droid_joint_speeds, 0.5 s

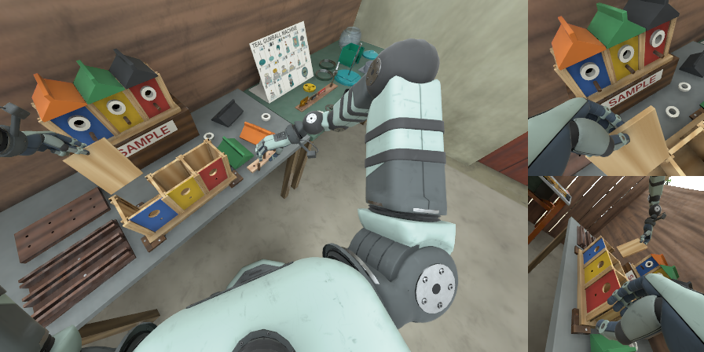R joints 125 22 -12 98 -60 -24 -76, 480 -169 962, 8 33 -94, 19 92 34, 24, tips 13 21 104, 18 58 106, 3 58 105, -10 58 102. L joints 135 12 -36 74 -52 -28 43, 593 334 1085, -7 -56 -83, -89 -34 30, 5, tips 13 -37 104, 19 -54 106, 3 -53 106, -9 -32 50. Torso joints 748. Base. Camera 118 -25 1468, 49 -19 -85, -35 -94 0

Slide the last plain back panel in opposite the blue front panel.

[0.00, 0.00, 0.00, 0.00, 0.00, 0.00, 0.00, 0.70, 0.000, 0.000, 0.000, 0.000, 0.000, 0.000, 0.000, 0.000, 0.000, 0.000, 0.000, 0.000, -0.03, -0.01, 0.01, 0.01, 0.02, 0.03, -0.01, 1.00, 0.000, 0.000, 0.000, 0.000, 0.000, 0.000, 0.000, 0.000, 0.000, 0.000, 0.000, 0.000, 0.000, 0.000, 0.000, 0.000]
